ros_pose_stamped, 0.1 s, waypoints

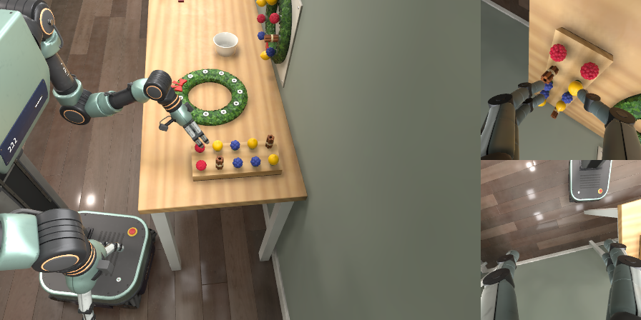R 397 -332 342, 0 0 -100, 0 100 0, 126, tips 0 -75 146, 12 74 147, -12 74 147. L 503 209 148, 53 -13 -84, -44 80 -41, 50, tips 0 34 146, 12 -33 147, -12 -33 147. Base. Camera 644 -484 1048, 0 57 -82, 99 9 6
right_pose: {position: {x: 0.3970, y: -0.3321, z: 0.3415}, orientation: {x: 0.000, y: -1.000, z: -0.001, w: 0.001}}
right_gripper: {position: 0.1261}
right_thumb: {thumb_x: 0.0000, thumb_y: -0.0749, thumb_z: 0.1456}
right_index: {index_x: 0.0115, index_y: 0.0736, index_z: 0.1467}
right_middle: {middle_x: -0.0115, middle_y: 0.0736, middle_z: 0.1467}
left_pose: {position: {x: 0.5027, y: 0.2092, z: 0.1481}, orientation: {x: -0.280, y: 0.916, z: -0.146, w: 0.245}}
left_gripper: {position: 0.0498}
left_thumb: {thumb_x: 0.0000, thumb_y: 0.0342, thumb_z: 0.1456}
left_index: {index_x: 0.0115, index_y: -0.0327, index_z: 0.1469}
left_middle: {middle_x: -0.0115, middle_y: -0.0327, middle_z: 0.1469}
base: {forward: 0.0000, left: 0.0000, turn_left: 0.000}

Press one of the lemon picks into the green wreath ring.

right_pose: {position: {x: 0.3971, y: -0.3321, z: 0.3415}, orientation: {x: 0.000, y: -1.000, z: -0.001, w: 0.001}}
left_pose: {position: {x: 0.5049, y: 0.2292, z: 0.1409}, orientation: {x: -0.148, y: 0.954, z: -0.064, w: 0.254}}
left_gripper: {position: 0.0500}
left_thumb: {thumb_x: 0.0000, thumb_y: 0.0345, thumb_z: 0.1454}
left_index: {index_x: 0.0115, index_y: -0.0332, index_z: 0.1470}
left_middle: {middle_x: -0.0115, middle_y: -0.0332, middle_z: 0.1470}
base: {forward: 0.0001, left: 0.0000, turn_left: 0.000}
